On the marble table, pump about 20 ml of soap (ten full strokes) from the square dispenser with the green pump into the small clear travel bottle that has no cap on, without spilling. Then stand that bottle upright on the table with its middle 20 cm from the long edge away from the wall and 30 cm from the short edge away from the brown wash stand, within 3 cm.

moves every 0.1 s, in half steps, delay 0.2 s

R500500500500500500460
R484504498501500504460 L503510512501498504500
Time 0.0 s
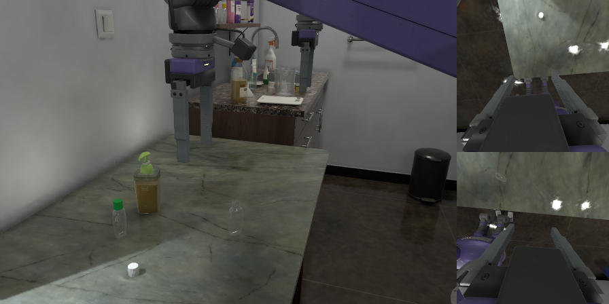C520 R549545491500600500533500595080e602509408 L486554390500600500533500595080e563513328

R460510497502498511460 L508524531500492512500
R433516496505498516460 L512540552499488520500
R411520496507498522460 L515552567498484525500
R399522494507496526460 L518558575498482530500
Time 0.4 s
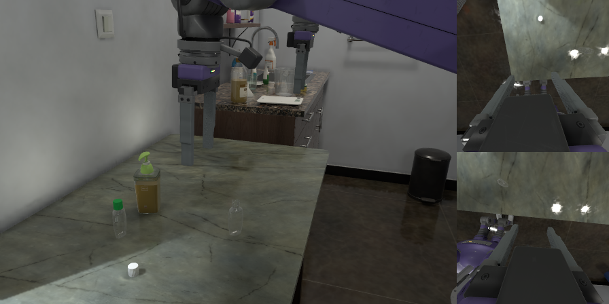C520 R543547490495600501532500595056e602509408 L487557395494600500529502596080e565512327

R396524494507496526466 L519560576498482530500
R395522492507496529500 L520560578500482529500
R393522493507496529500 L518560579500482529500
R393522493509496528500 L520560578499482532500
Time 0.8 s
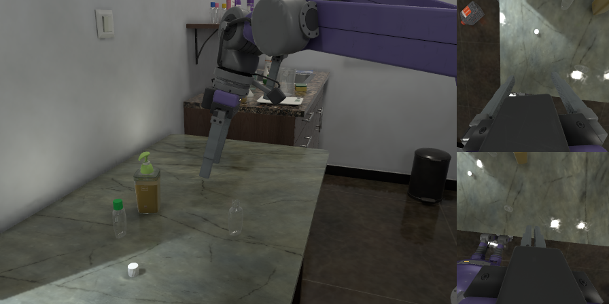C520 R521552489477597507529500596000e601509407 L491570411473596496515508599080e569511329

R393522493509496528500 L520560578499480532500
R395522492507496529500 L519558576498480530500
R395522492507496529500 L519558576498482530500
R396522494507496526500 L521558577500482529500
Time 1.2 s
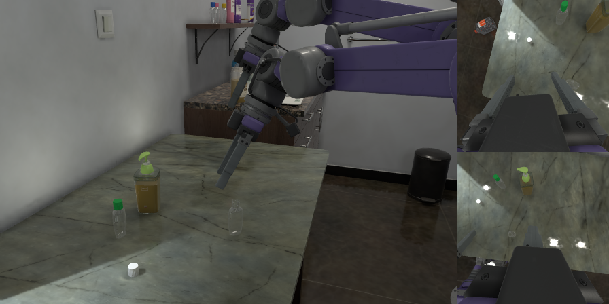C520 R498557487457590511526500596000e598510408 L495583428452587490498510599080e568514339

R400520493507496526500 L521558577500482529500
R415516494505498523500 L521558577498482530500
R435512495505498518500 L523558576498482530500
R460508497503498512500 L525558572498482530500
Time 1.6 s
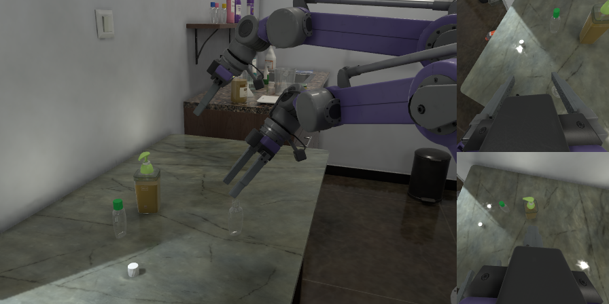C520 R476561486441579514524500597000e593512410 L500596445436574481482509598080e568524356

R483504499 L528560565500482529500
R496500501 L537564553500484526500
L546568537498486523500
R499500498 L546560523499490517500
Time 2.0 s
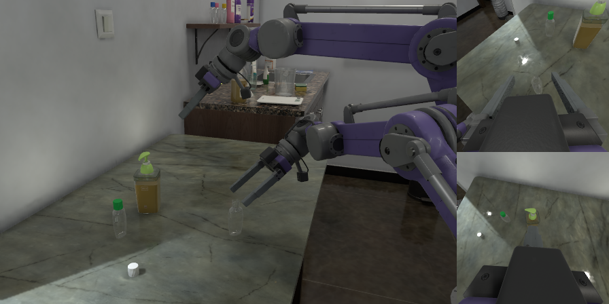C520 R468563486435575515523500597000e590514412 L506609460424558471467504594080e571544377

L536548512500494512500
L523532506500496507500
L509514503
L503504501
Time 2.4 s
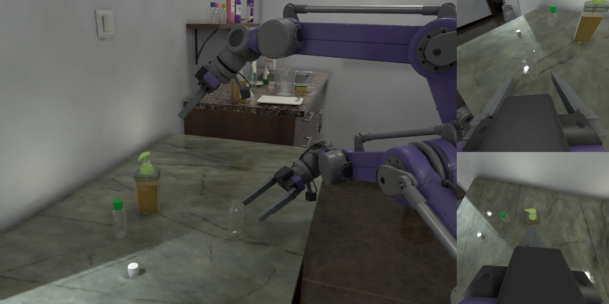C520 R468563486435575515523500597000e590514412 L514621464420549465460500592080e576560387

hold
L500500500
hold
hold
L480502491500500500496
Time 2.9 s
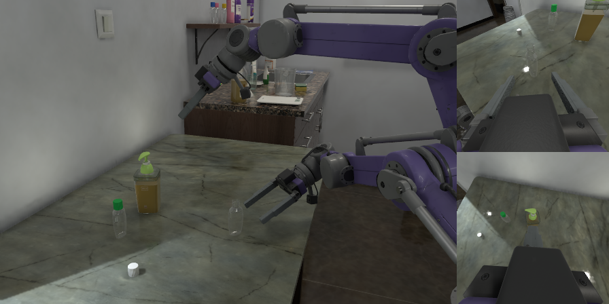C520 R468563486435575515523500597000e590514412 L515622464420548465460500592080e577563388

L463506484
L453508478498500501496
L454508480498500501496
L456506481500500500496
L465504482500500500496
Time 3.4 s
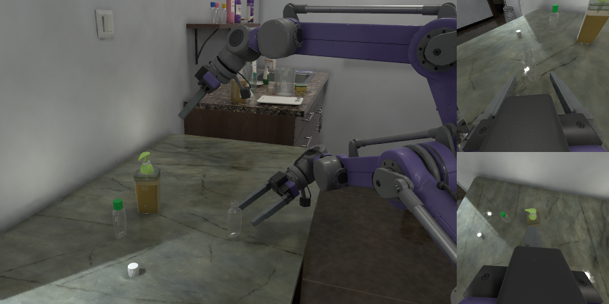C520 R468563486435575515523500597000e590514412 L509623461419548465460500592074e574561386

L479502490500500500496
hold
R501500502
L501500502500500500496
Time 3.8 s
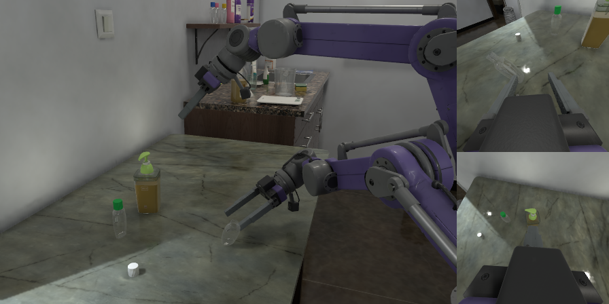C520 R468563486435575515523500597000e590514412 L501624458420547464460500591066e570560385

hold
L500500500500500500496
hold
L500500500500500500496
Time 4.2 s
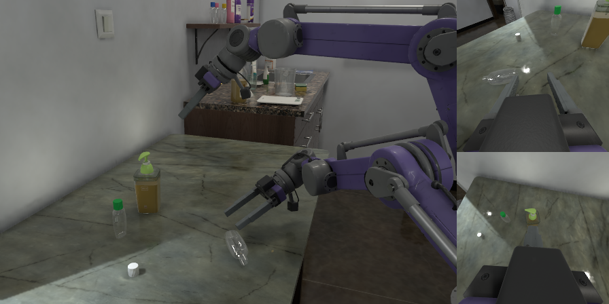C520 R468563486435575515523500597000e590514412 L501624458420548464460500591062e570560385

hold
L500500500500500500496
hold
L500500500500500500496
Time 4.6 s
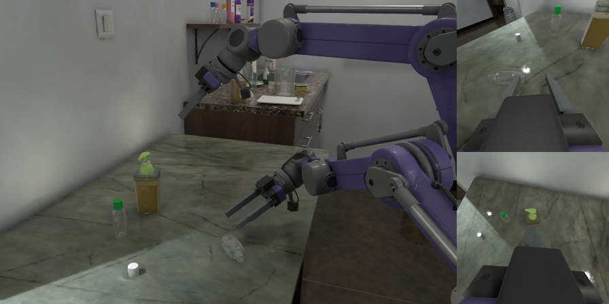C520 R468563486435575515523500597000e590514412 L501624458420548464460500591054e570560385

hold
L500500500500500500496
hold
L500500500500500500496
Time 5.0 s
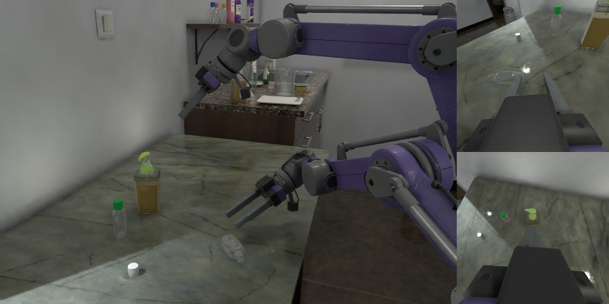C520 R468563486435575515523500597000e590514412 L501624458420548464460500591046e570560385

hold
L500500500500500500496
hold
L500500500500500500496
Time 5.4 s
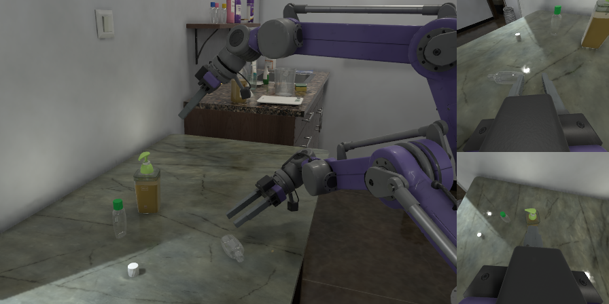C520 R468563486435575515523500597000e590514412 L501624458420548464460500591038e570560385

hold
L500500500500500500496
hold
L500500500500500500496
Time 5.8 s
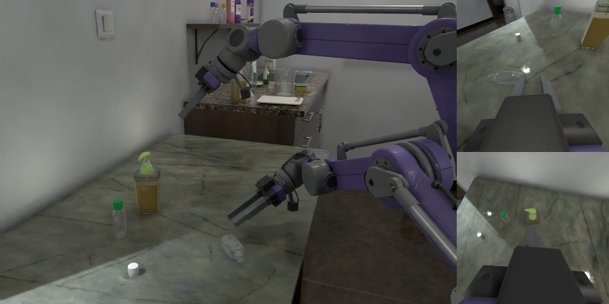C520 R468563486435575515523500597000e590514412 L501624458420548464460500591030e570560385

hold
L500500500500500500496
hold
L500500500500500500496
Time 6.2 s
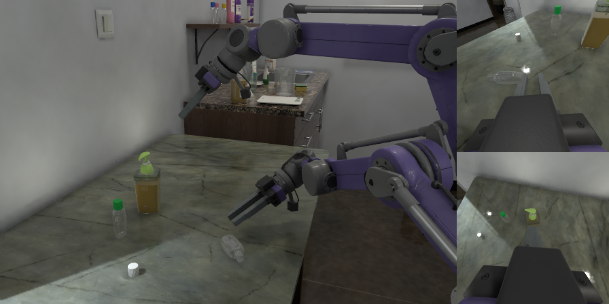C520 R468563486435575515523500597000e590514412 L501624458420548464460500591022e570560385

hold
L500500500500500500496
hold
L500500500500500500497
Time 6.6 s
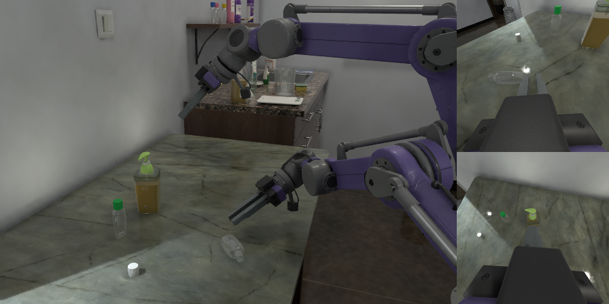C520 R468563486435575515523500597000e590514412 L501624458420548464460500591014e570560385

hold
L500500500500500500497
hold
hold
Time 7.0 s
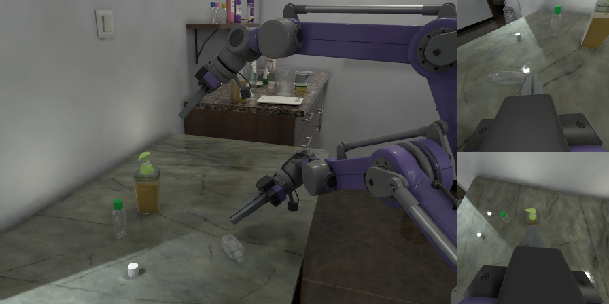C520 R468563486435575515523500597000e590514412 L501624458420548464460500591003e570560385

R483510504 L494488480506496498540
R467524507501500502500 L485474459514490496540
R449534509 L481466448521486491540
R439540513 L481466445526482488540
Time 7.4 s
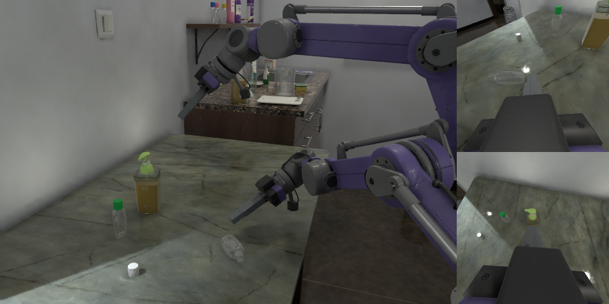C520 R467564486435575515523500597000e589514413 L501623457420548464459499591000e570558384

R436544515 L489476457527480487540
R440542515 L498490475527480487540
R453534512 L501500487526480488529
R465524509 L505504492526480488500
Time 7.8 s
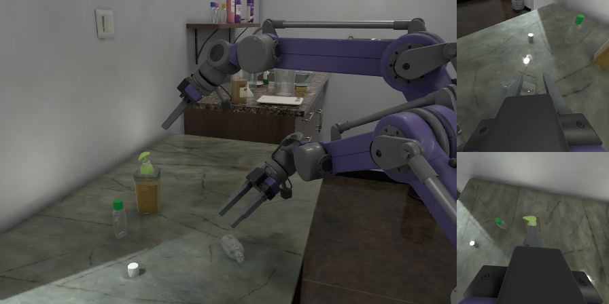C520 R455572489435574515523500597000e580521418 L497617446429561465447487584051e566543374

R482514505 L505502492528480489500
R494506502 L505504492528482489500
L505504492527482487500
R498500501 L504504495527480487500
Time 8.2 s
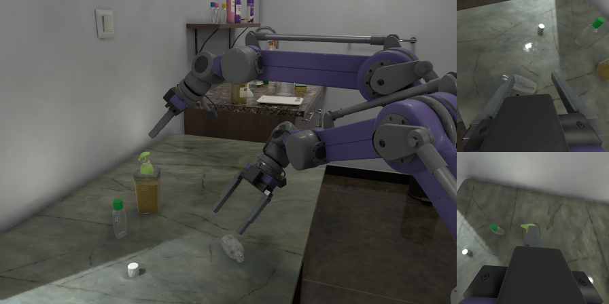C520 R447578491435574515523500597000e573527422 L498617444440574469433476571080e564538370

R498500501 L504504495527480487500
L504502495527482487500
L503502493528482489500
L504502495528480489500
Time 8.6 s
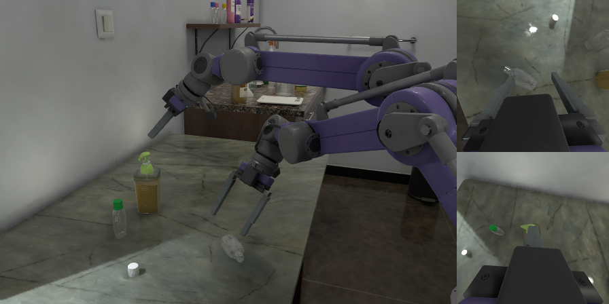C520 R446578491435574515523500597000e573528422 L499618442452585477422470554080e563533364

L504502495527480487500
R500500500 L504502495527480487500
L504502495528480489500
L502500496528482489500
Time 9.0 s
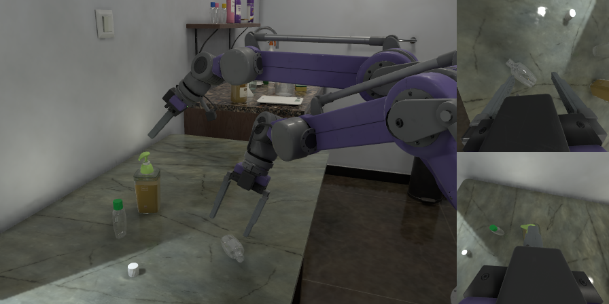C520 R446578491435574515523500597000e573528422 L499618441463592489412468536080e562528358

L502500496527482487500
L502502496527480487500
L502502496527480487500
L502500496527482487500
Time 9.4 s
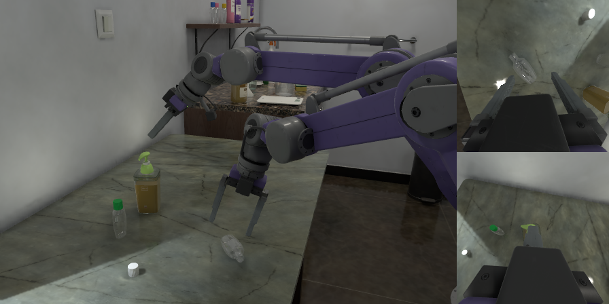C520 R446578491435574515523500597000e573528422 L500618440472596505405472516080e561523351

L504498495528482489500
L502498496528480489500
L502498496527480487500
L502498496526480488500
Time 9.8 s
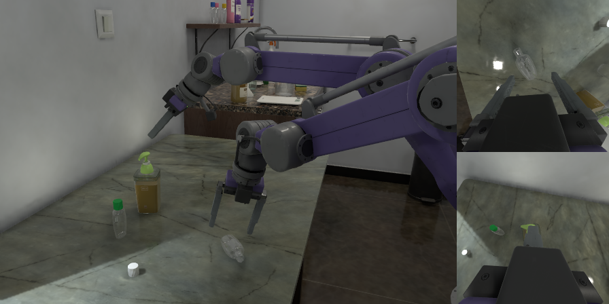C520 R446578491435574515523500597000e573528422 L501618439479595521402479496080e562519344

L501498497527482490500
L501498497527484490500
L501498497521486491500
L501500497514490493500
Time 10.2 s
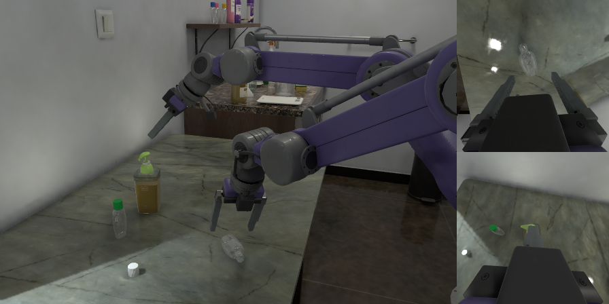C520 R446578491435574515523500597000e573528422 L501618439483591537403491478080e563516338

L502500499508494495500
L500500500
hold
hold
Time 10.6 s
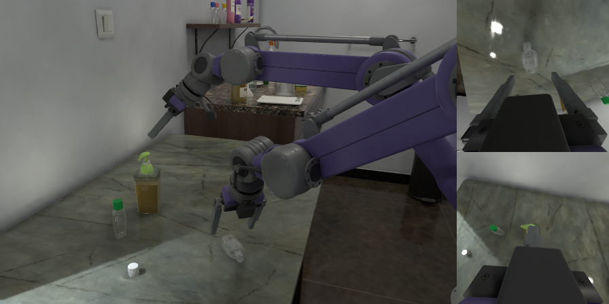C520 R446578491435574515523500597000e573528422 L501618438485587547405499470080e563515336

hold
L503516505500498500495
L504534509500496500500
L504538509500496500495
L503536505500498500495
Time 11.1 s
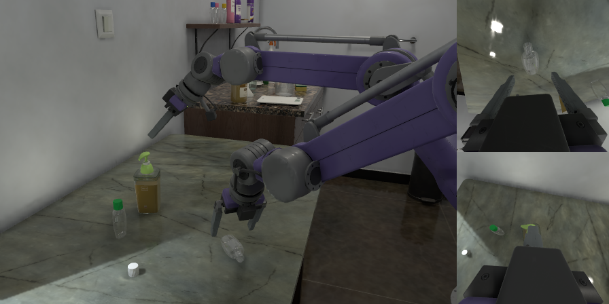C520 R446578491435574516523500597000e573528422 L502620439484587547405500469075e563516336

L501536502
L500534500500500500495
L500530500
L500526500
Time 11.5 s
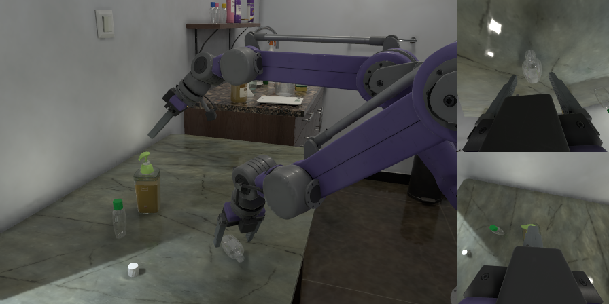C520 R446578491435574516523500597000e573528422 L502628440484587547405500468070e560518341

L500516500
L500506500
hold
L500500500500500500495
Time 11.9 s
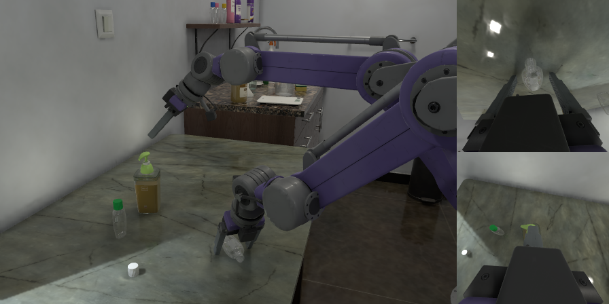C520 R446578491435574515523500597000e573528422 L502633440484587547405500468070e558520343

hold
L500500500500500500495
hold
L500500500500500500495
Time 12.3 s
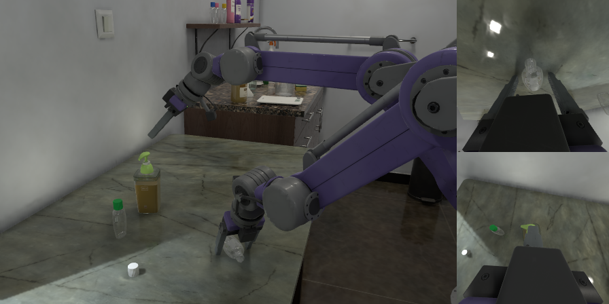C520 R446578491435574515523500597000e573528422 L502633440484587547405500468061e558520343

hold
L500500500500500500495
hold
L500500500500500500495
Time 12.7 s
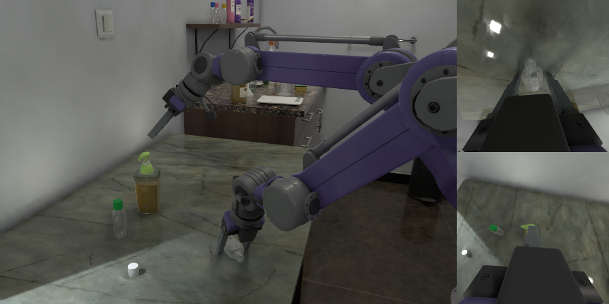C520 R446578491435574515523500597000e573528422 L502633440484587547405500468051e558520343

hold
L500500500500500500495
hold
L500500500500500500495
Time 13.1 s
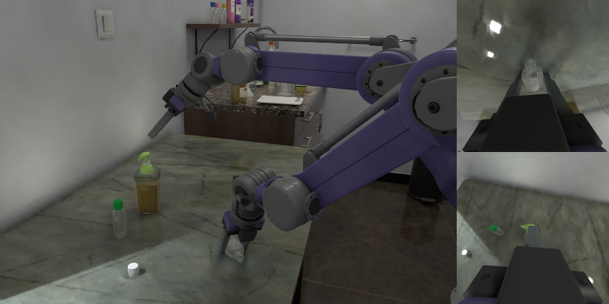C520 R446578491435574515523500597000e573528422 L502633440484587547405500468043e558520343

hold
L500500500500500500495
hold
L500500500500500500504
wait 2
L498474501499506506500
L497448502495512510500
L490448507492518517500
L482462509490524521500
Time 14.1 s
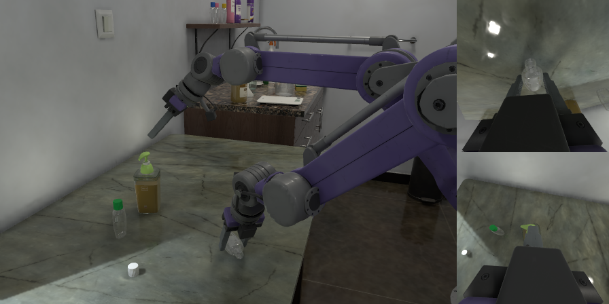C520 R446578491435574515523500597000e573528422 L501629440483587546404497471043e559520342

L474476512489526524500
L471486514489528524500
L471488514488528522500
L471488514488526522500
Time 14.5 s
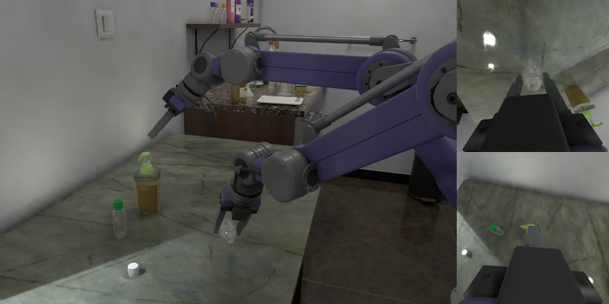C520 R446578491435574515523500597000e573528422 L497622442477587543403480489043e561518340

L471488514489526524500
L471488514489528524500
L474488515489528524500
L474488515489526524500
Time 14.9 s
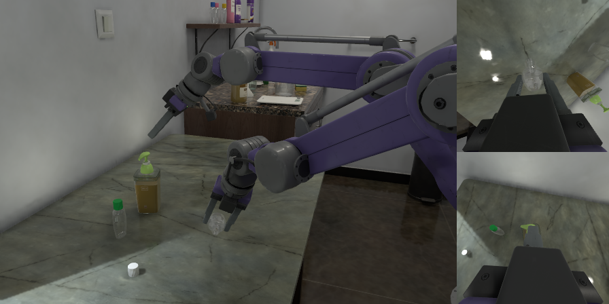C520 R446578491435574516523500597000e573528422 L491619445471586541408463511043e560520343

L472486516488526522500
L471486514486526523500
L471488514488526525500
L472488516488528522500
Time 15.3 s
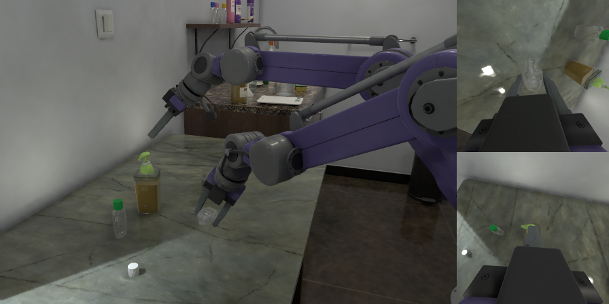C520 R446578491435574516523500597000e573528422 L485616449464584540420450533043e559521345

L471484514488528522500
L468484514485526521500
L468482514484524523500
L468480514483524521500
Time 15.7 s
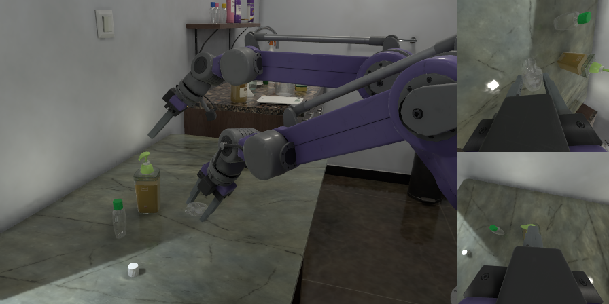C520 R446578491435574516523500597000e573528422 L479613452458581540438442553043e558523347

L467478515483524521500
L465478513483524521500
L465478513481526522500
L465478513481526522500
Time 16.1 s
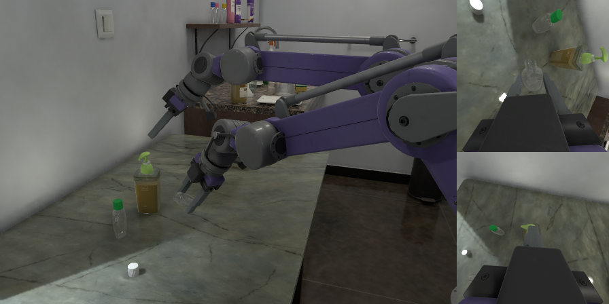C520 R446578491435574516523500597000e573528422 L471609455453580538459442571043e556526350

L465480513483524521500
L467480515483524521500
L467478515481524522500
L465478513481524522500
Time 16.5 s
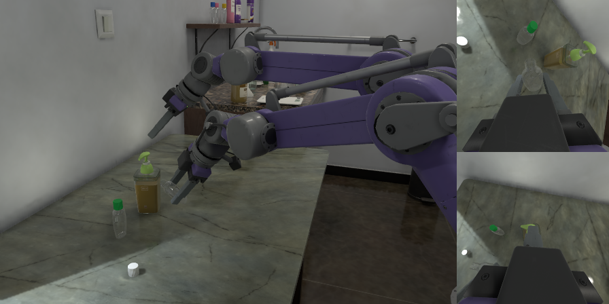C520 R446578491435574516523500597000e573528422 L464604458447577536483449584043e554528352

L465478513483526521500
L467478515483526521500
L467478515483524521500
L467478515481524522500
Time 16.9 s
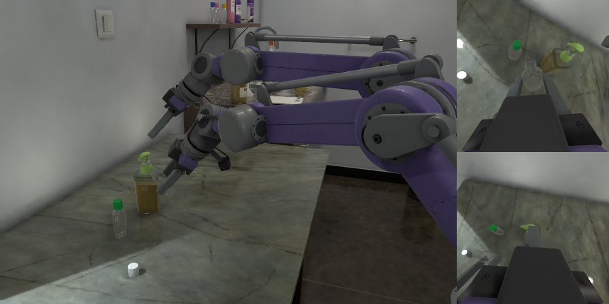C520 R446578491435574516523500597000e573528422 L456599461442573537508460591043e552532355

L467480512481524522500
L467484512481524522500
L468488509480524520500
L468492506479522519500
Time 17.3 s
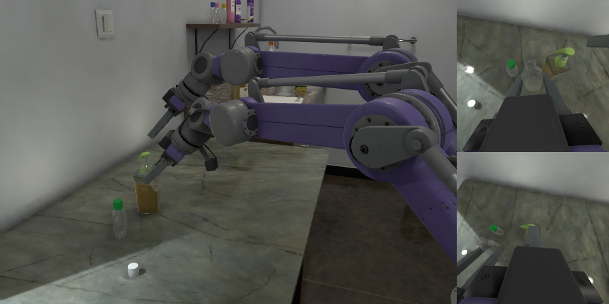C520 R446578491435574516523500597000e573528422 L449595464438569537530477593043e550536358

L469496504477520520500
L469500504478522521500
L469500504478522521500
L471500502477520520500
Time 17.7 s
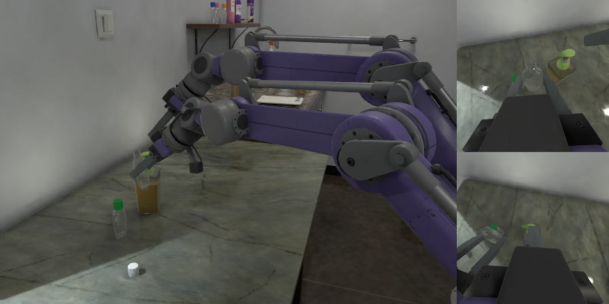C520 R446578491435574516523500597000e573528422 L442593466434565537547498588043e547541360

L471498502475520521500
L469498504475520521500
L469500504477522520500
L470500505477522520500
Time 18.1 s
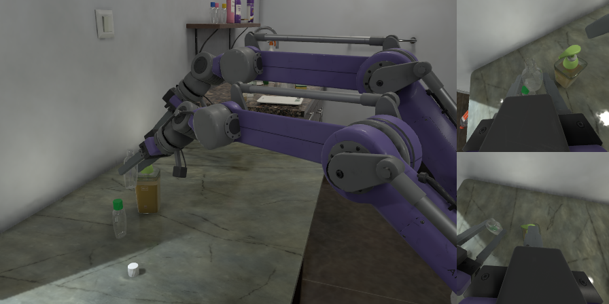C520 R446578491435574516523500597000e573528422 L436593466430561537559522578043e545545362

L470500505478520521500
L470498505478520521500
L472502504477520520500
L478506507479520519500
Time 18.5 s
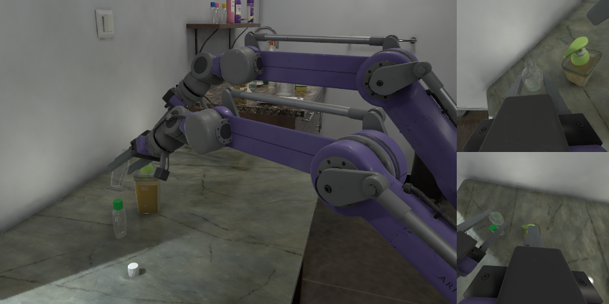C520 R446578491435574516523500597000e573528422 L429593468427556538566543562043e542551364

L489512512484516515500
R500502500 L500520514488510510500
R492512503 L508526519490508507500
R483524504 L511530521492506505500
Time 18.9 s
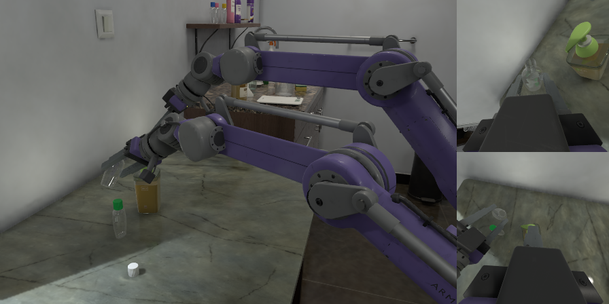C520 R446578491435574516523500597000e573528422 L425595469425553540566560546043e540556366

R481530503 L514534522493506507500
R481530503 L517536522493506507500
R483526504 L518536524493504504500
R483524504 L517532522495504503500
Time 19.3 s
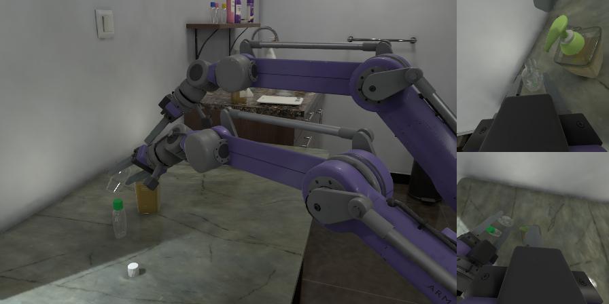C520 R443583492435574515523500597000e570530424 L428602474424551540565566538043e540559368

R489516502 L510520512497504502500
R496506501 L503508505
hold
R500500500 L500500500
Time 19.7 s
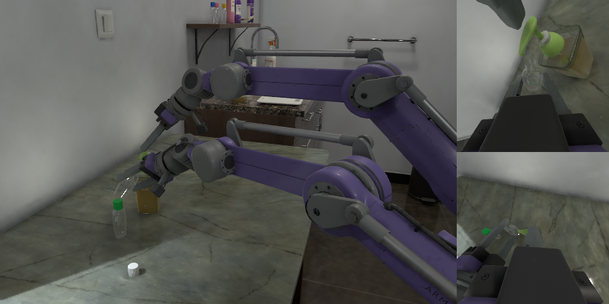C520 R440587493435574515523500597000e568534425 L431608478424551541564569534043e541562370

L500502500
hold
hold
hold
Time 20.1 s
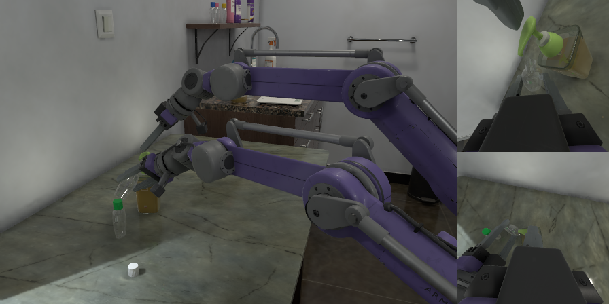C520 R440587492435574515523500597000e567534425 L431608478424551541564569534043e541563370

R500504500 L502500503
R500508500 L505502508
hold
R500504500
R500514500
